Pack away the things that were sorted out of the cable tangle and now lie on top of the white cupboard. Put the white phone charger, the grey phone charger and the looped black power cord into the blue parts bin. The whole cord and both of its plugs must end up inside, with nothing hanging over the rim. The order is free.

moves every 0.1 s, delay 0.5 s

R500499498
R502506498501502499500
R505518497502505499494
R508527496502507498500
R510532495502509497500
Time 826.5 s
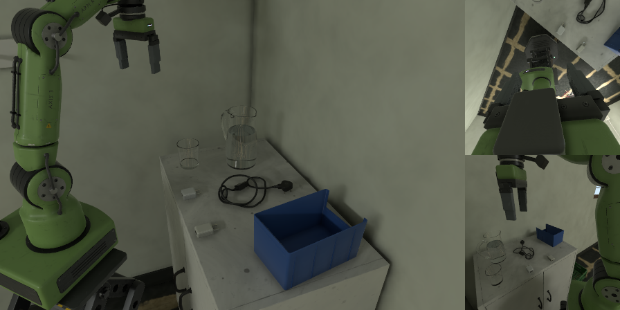C530 R435562476500600500592500460094e402529426

R511535496503509497496
R512540496504511497500
R514545495504512497496
R516547493503513496500
R517547493503513495496
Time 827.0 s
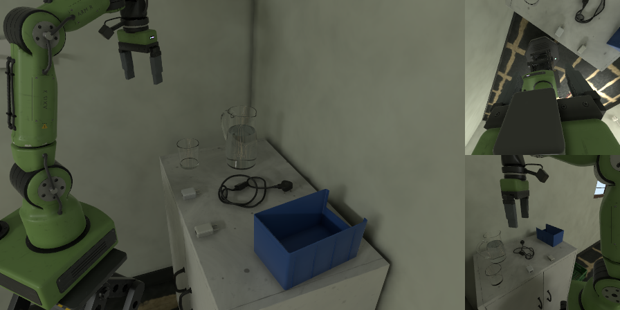C530 R437571475502600502588499453088e400528423

R517548494504513495500
R516548494504514496496e508502507
R516548494504514496500
R516548494504513496496
R515548494504513496500
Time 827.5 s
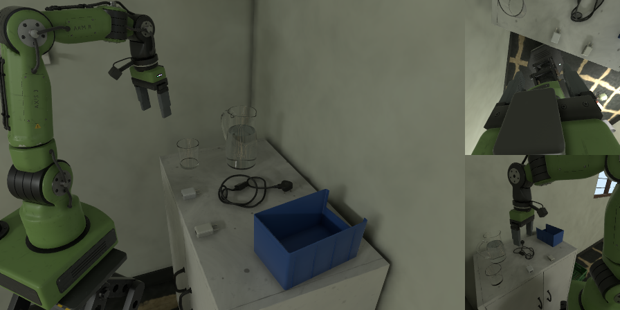C530 R444595474509599507576498436076e396527422

R516548494503513496496
R516548494503513496500
R516547494504513496500
R513540495504511496500
R510531495503508497500
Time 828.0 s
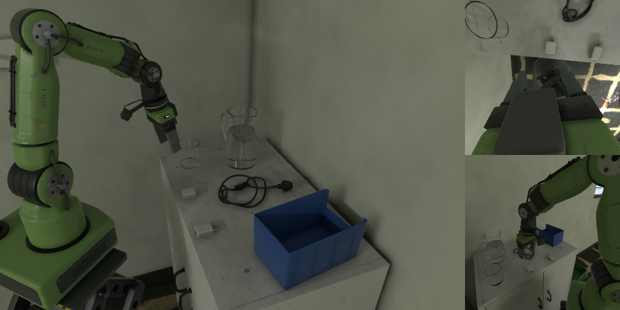C530 R452621471518598510559498419068e400529427

R506517496501505498500
R503506498500502499497
R500500499500500500497
R500499499500500500497
hold
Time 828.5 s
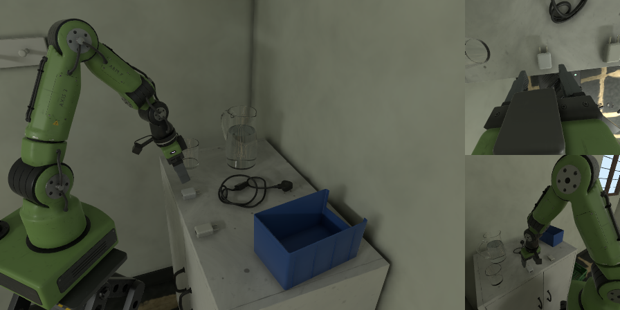C530 R460645469526596511539500408064e410536441

hold
hold
hold
hold
hold
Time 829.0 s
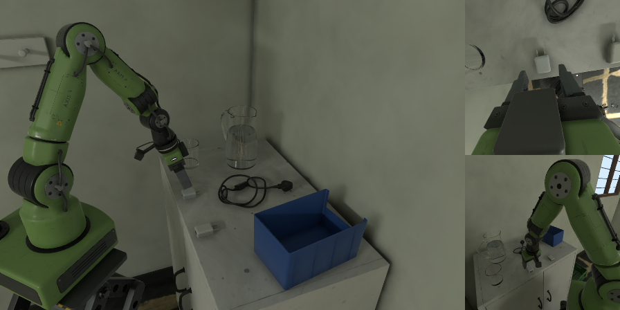C530 R461648469528595511537500407061e412538445

R500498498
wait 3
R500511499
R500524498501499500500
R500530497
R500527498500499500500
R499516498
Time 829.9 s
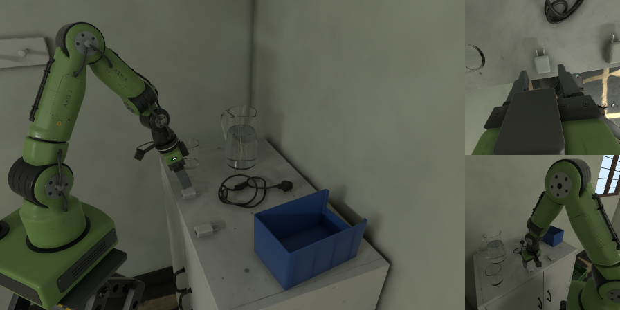C530 R461648468528595511537500407061e412538444

R499505498
hold
R500499499500500500493
hold
hold
